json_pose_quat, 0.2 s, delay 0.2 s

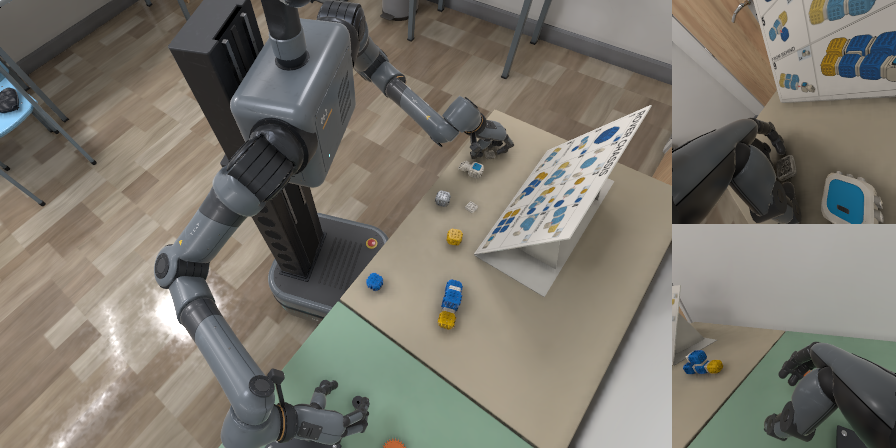R 300 -521 112, 17 64 -75, 97 -25 0, 53, tips 17 12 124, 27 82 125, 6 82 125, -13 40 66. L 485 264 1, 3 1 -100, -83 -56 -3, 24, tips 17 -19 108, 26 -74 109, 6 -43 75, -13 -40 66. Base. Camera 404 -598 1003, -25 44 -86, 94 32 -11
{"right": {"position": [0.300, -0.521, 0.112], "rotation": [0.216, -0.739, -0.572, -0.282], "gripper": 0.053, "thumb": [0.017, 0.012, 0.124], "index": [0.027, 0.082, 0.125], "middle": [0.006, 0.082, 0.125], "ring": [-0.013, 0.040, 0.066]}, "left": {"position": [0.485, 0.264, 0.001], "rotation": [0.010, -0.883, 0.469, -0.010], "gripper": 0.024, "thumb": [0.017, -0.019, 0.108], "index": [0.026, -0.074, 0.109], "middle": [0.006, -0.043, 0.075], "ring": [-0.013, -0.040, 0.066]}, "base": [0.000, 0.000, 0.000]}

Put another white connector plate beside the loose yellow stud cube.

{"right": {"rotation": [0.217, -0.739, -0.573, -0.282], "index": [0.026, 0.082, 0.125]}, "left": {"position": [0.485, 0.264, -0.001], "index": [0.026, -0.075, 0.109], "middle": [0.006, -0.044, 0.074]}}
